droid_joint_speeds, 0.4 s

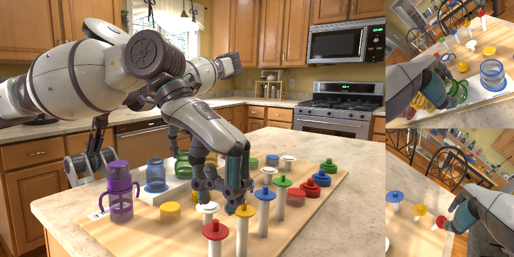R joints 121 42 -77 65 70 -68 24, 987 -352 173, 0 0 -100, 100 0 0, 16, tips 21 32 153, 23 83 155, 8 55 93. L joints 135 23 -101 117 65 -87 104, 655 -76 109, -1 0 -100, -99 -13 1, 57, tips 21 -18 153, 34 -95 155, 9 -94 154. Torso joints 405. Base. Camera 1218 -667 373, -65 73 -21, 74 67 0

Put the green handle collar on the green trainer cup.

[0.00, 0.00, 0.00, 0.01, 0.00, 0.00, 0.00, 0.86, 0.000, 0.000, 0.000, 0.000, 0.000, 0.000, 0.000, 0.000, 0.000, 0.03, 0.01, 0.04, 0.00, 0.05, -0.02, -0.03, 0.43, 0.000, 0.017, 0.000, 0.001, -0.018, 0.000, 0.000, -0.022, 0.002, 0.000, 0.000, 0.000, 0.000]
